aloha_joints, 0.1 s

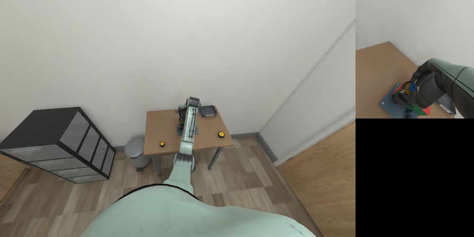R joints 37 35 82 15 -85 -23, 665 -349 171, -3 2 -100, 98 -19 -3, 32, tips 19 31 148, 31 82 150, 8 82 150, -14 48 79. Torso joints 634. Base. Head -26 48. Camera 101 -34 863, 61 -29 -74, -43 -90 0
[0.639, 0.603, 1.435, 0.259, -1.479, -0.394, 0.28, 0.019, 0.031, 0.148, 0.031, 0.082, 0.150, 0.008, 0.082, 0.150, -0.014, 0.048, 0.079, 0.634, 0.000, 0.000, 0.000, -0.447, 0.832]

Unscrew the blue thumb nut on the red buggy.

[0.577, 0.566, 1.502, 0.042, -1.457, -0.062, 0.27, 0.019, 0.031, 0.148, 0.031, 0.081, 0.150, 0.009, 0.082, 0.150, -0.014, 0.049, 0.079, 0.634, 0.000, 0.000, 0.000, -0.447, 0.832]
